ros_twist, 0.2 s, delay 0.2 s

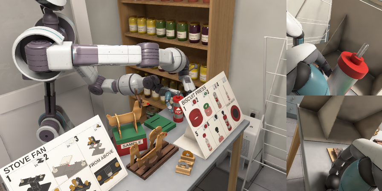R 769 23 28, 0 0 -100, 0 -100 0, 27, tips 23 33 152, 33 84 153, 9 78 155. L 652 -110 67, -1 -84 -54, -100 1 0, 26, tips 21 -28 153, 22 -92 154, 9 -56 79. Base. Camera 333 -1319 840, 9 88 -47, 99 -15 -8

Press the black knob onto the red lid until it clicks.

right_twist: {linear: {x: 0.001, y: 0.000, z: 0.215}, angular: {x: 0.00, y: -0.01, z: -0.31}}
right_gripper: {position: 0.012}
right_thumb: {thumb_x: 0.000, thumb_y: 0.022, thumb_z: -0.009}
right_index: {index_x: 0.000, index_y: -0.008, index_z: -0.004}
right_middle: {middle_x: -0.001, middle_y: -0.011, middle_z: -0.005}
left_twist: {linear: {x: 0.000, y: 0.000, z: 0.000}, angular: {x: 0.00, y: 0.00, z: 0.00}}
left_gripper: {position: 0.011}
left_thumb: {thumb_x: 0.000, thumb_y: 0.000, thumb_z: 0.000}
left_index: {index_x: 0.000, index_y: 0.000, index_z: 0.000}
left_middle: {middle_x: 0.000, middle_y: 0.000, middle_z: 0.000}
cmd_vel: {linear: {x: 0.000, y: 0.000}, angular: {z: 0.00}}
